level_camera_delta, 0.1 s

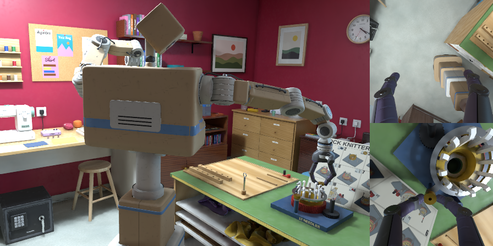R 607 492 1262, 0 100 1, -99 0 10, 20, tips 0 -21 145, 0 15 146. L -282 217 1664, 0 100 0, 96 0 -27, 126, tips 0 75 146, 0 -74 147. Base. Camera 1380, 0 19 98, 100 -2 0

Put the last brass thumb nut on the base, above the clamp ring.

R500505500500500500485t500515494i500479491 L500500500500500500500 B500500500
